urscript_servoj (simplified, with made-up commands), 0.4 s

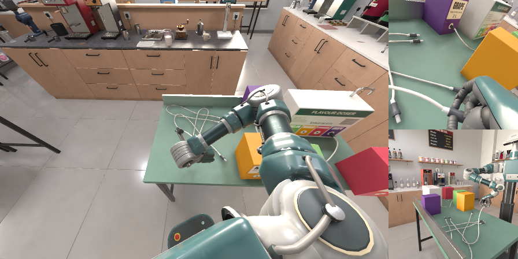R joints 77 41 -115 127 -126 109 10, 369 -184 99, 21 0 -98, -4 -100 0, 2, tips 17 36 105, 19 59 107, 6 45 63, -10 43 56, -22 42 51. Torso joints 834. Base. Camera 121 -34 688, 56 -24 -80, -40 -92 0
servoj([1.3373, 0.7125, -2.0106, 2.2179, -2.1996, 1.8946, 0.1813])
rq_move(250)
set_thumb([0.017, 0.036, 0.105])
set_index([0.019, 0.059, 0.107])
set_middle([0.006, 0.045, 0.063])
set_ring([-0.010, 0.043, 0.056])
set_little([-0.022, 0.042, 0.051])
set_torso([0.834])
set_base([0.000, 0.000, 0.0000])

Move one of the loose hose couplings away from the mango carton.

servoj([1.5537, 0.3857, -2.0415, 1.9303, -1.7615, 1.8154, 0.3812])
rq_move(253)
set_thumb([0.019, 0.045, 0.101])
set_index([0.020, 0.050, 0.102])
set_ring([-0.011, 0.044, 0.056])
set_little([-0.021, 0.041, 0.052])
set_torso([0.837])
set_base([0.000, 0.000, -0.0007])
